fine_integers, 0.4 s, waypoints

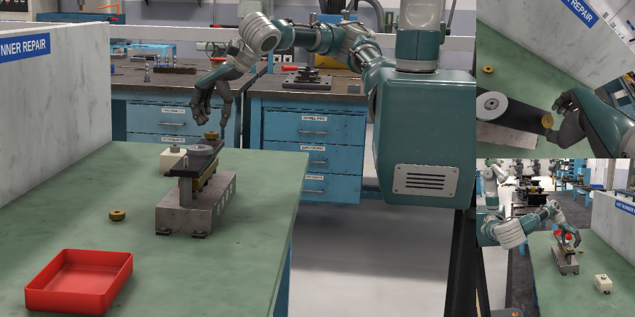R 462 -241 172, -1 1 -100, 98 -22 -1, 38, tips 14 20 124, 21 73 125, 4 73 125, -13 74 122, -28 75 109. Base. Camera 172 1201 450, 15 -96 -24, -99 -16 2
46155,-24052,17202,-24416,-19500,30,3799,1440,2002,12410,2107,7300,12526,427,7302,12502,-1257,7377,12184,-2791,7543,10896,0,0,0

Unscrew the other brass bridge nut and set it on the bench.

46221,-24052,17258,-30527,-6750,221,3802,1453,1990,12412,2105,7306,12523,430,7308,12498,-1253,7337,12179,-2786,7562,10895,1,-2,1
